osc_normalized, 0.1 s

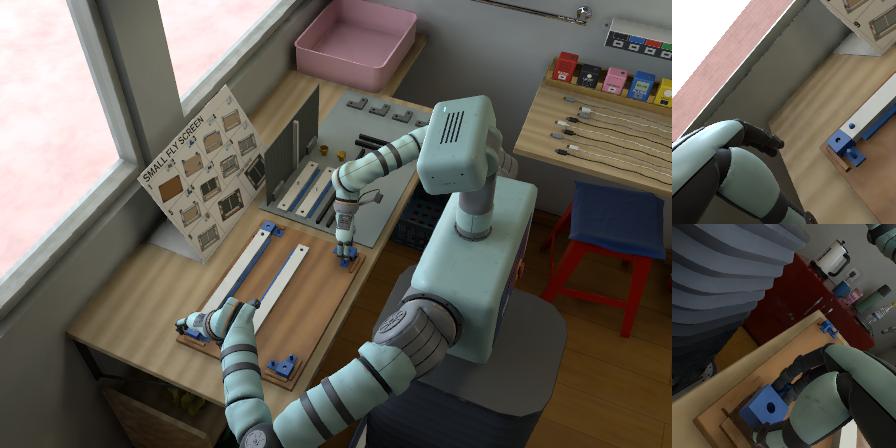R 347 -164 53, -5 2 -100, -17 99 3, 31, tips 13 11 105, 19 60 105, 4 49 107. L 516 252 130, 10 -1 -99, -99 0 -10, 81, tips 13 10 103, 18 -89 104, 3 -90 105. Base. Camera -80 824 1384, 28 -60 -75, -91 -42 0

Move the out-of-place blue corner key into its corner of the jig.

[-0.001, 0.001, -0.015, 0.000, 0.000, 0.000, 0.60, 0.000, 0.000, 0.000, 0.000, 0.000, 0.000, 0.000, 0.000, 0.000, 0.000, 0.000, 0.000, 0.000, 0.000, 0.000, -1.00, 0.000, 0.000, 0.000, 0.000, 0.000, 0.000, 0.000, 0.000, 0.000, 0.000, 0.000, 0.000]
